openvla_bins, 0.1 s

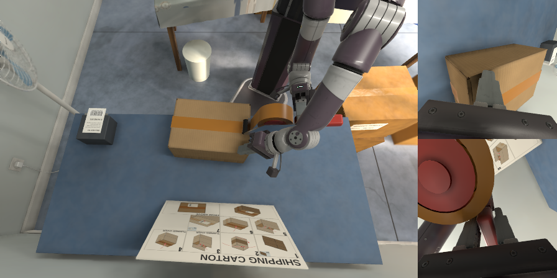R 295 -48 631, -11 93 -35, 42 36 83, 28. L 116 39 699, -59 19 79, -77 -45 -46, 0. Base. Camera 825, -2 -34 -94

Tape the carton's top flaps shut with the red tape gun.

136 130 131 128 123 131 1 128 128 128 128 128 128 0 128 128 128
